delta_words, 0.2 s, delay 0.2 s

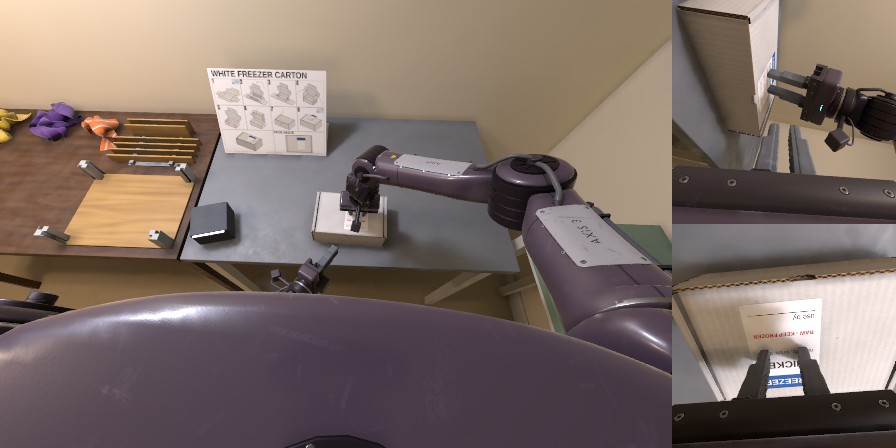R 70 716 408, 2 98 21, -100 0 9, 30. L -7 670 254, 57 13 81, 2 -99 14, 10. Base. Camera 809, 0 89 45, 100 0 0

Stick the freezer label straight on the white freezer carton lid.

R left 2 up 7 near 17 tipaway 0 open 1 L away 1 tipaway 0 B500500500
